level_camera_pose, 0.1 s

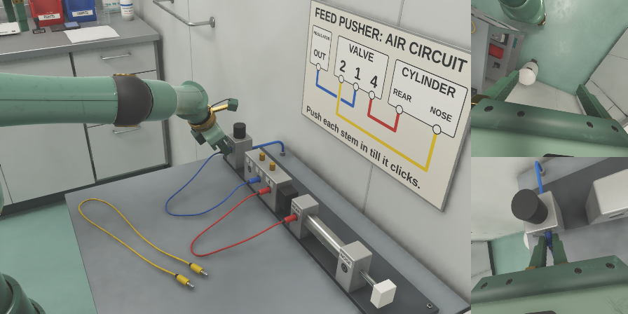R -31 608 1044, 39 85 36, 44 18 -88, 12. L -597 315 1231, 0 100 0, -62 0 79, 110. Base. Camera 680, 0 52 85, 100 0 0
R492652511539585536544518412012 L351579558500600500438500579110 B500500500

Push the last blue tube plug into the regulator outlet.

R492652511538585536543518412000
